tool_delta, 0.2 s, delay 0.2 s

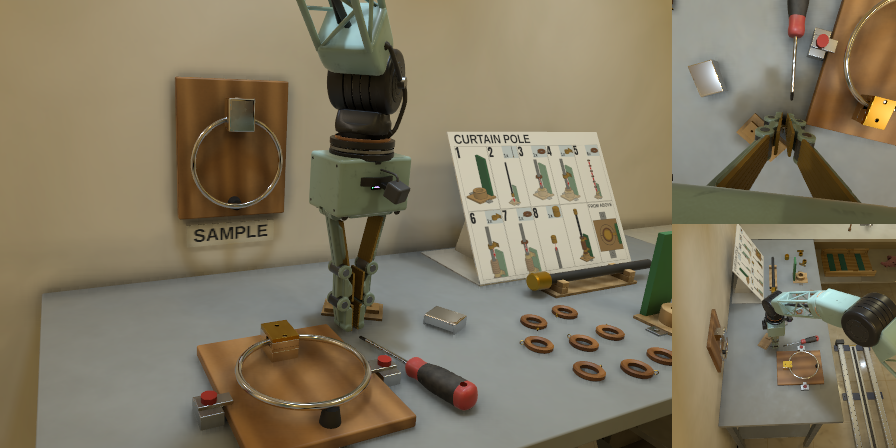R 42 359 758, 0 100 0, -85 0 -53, 8. Camera 383, 2 28 96, 100 -6 0

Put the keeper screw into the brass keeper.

R501502473503506497492
